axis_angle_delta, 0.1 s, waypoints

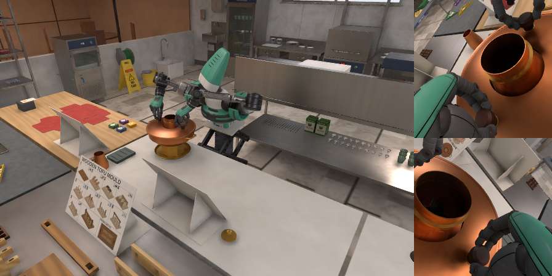R 481 -175 229, 0 -1 -100, 93 38 0, 24, tips 16 28 124, 23 66 125, 5 66 125, -10 41 57, -21 40 52. L 475 31 229, 0 1 -100, -79 61 1, 22, tips 16 -28 124, 23 -63 125, 6 -67 125, -10 -41 58, -21 -40 52. Base. Camera 1579 1115 981, -68 -55 -48, -62 78 0

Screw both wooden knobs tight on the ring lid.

right position: 0.0 0.0 0.1; rotation: 0.00 -0.02 -1.00 28.0; gripper: 0.9; thumb: 0.1 2.1 -0.6; index: -0.1 -1.0 -0.3; middle: 0.0 -1.1 -0.4; ring: 0.0 0.0 0.0; little: 0.0 0.1 -0.1
left position: 0.2 0.3 0.2; rotation: -0.02 0.00 -1.00 28.0; gripper: 0.8; thumb: -0.2 -2.2 -0.7; index: -0.2 1.0 -0.3; middle: 0.0 1.2 -0.5; ring: 0.0 0.0 -0.1; little: 0.0 0.0 0.0
base: 0.0 0.0 0.0
